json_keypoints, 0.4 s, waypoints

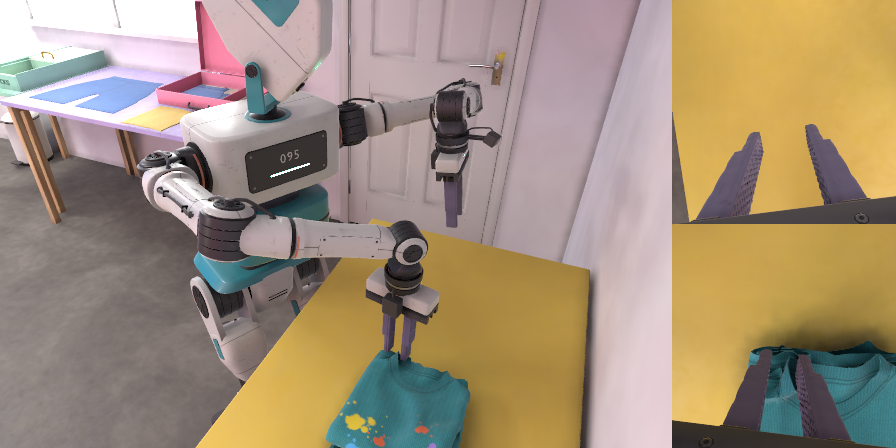R 496 11 77, 0 0 -100, 96 29 0, 27. L 374 294 222, 12 7 -99, 50 -86 -1, 46. Base. Camera 967 -491 811, -67 50 -54, 61 80 -1
{"right": {"points": [495.6, 11.2, 196.6, 473.3, 4.1, 76.6, 517.9, 17.7, 76.6]}, "left": {"points": [360.3, 285.3, 340.6, 390.8, 265.7, 221.5, 357.5, 323.0, 222.0]}, "base": [0.0, 0.0, 0.000]}

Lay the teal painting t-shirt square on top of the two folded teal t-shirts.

{"right": {"points": [494.4, 15.6, 216.8, 468.1, 7.4, 96.8, 520.4, 23.2, 96.7]}, "left": {"points": [360.3, 285.3, 340.7, 390.8, 265.7, 221.6, 357.5, 323.0, 222.0]}, "base": [0.0, 0.1, 0.000]}
